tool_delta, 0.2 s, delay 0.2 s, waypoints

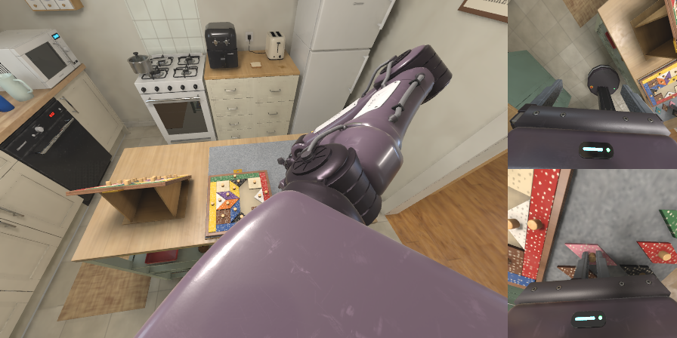R 160 683 386, 0 100 0, 80 0 60, 13. L -504 266 -15, 0 100 0, 54 0 84, 110. Base. Head -57 52. Camera 718, 0 79 61, 100 0 0

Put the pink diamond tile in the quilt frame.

R502499469500500500495 L500501500 B500500500
